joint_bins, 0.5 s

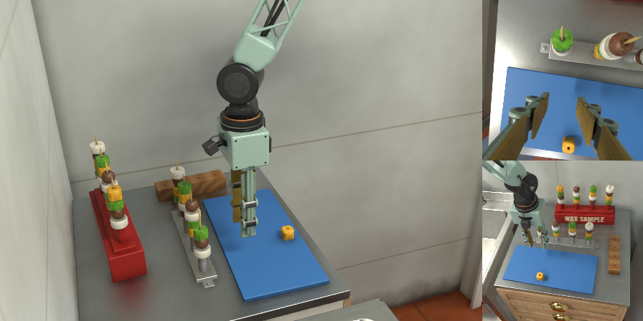R joints -62 41 110 1 28 -28, 373 645 1009, 0 1 -100, 100 0 0, 51. Torso joints 255. Camera -582 931 1689, 85 -25 -47, -30 -95 -3

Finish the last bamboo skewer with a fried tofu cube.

149 125 162 128 98 110 75 128
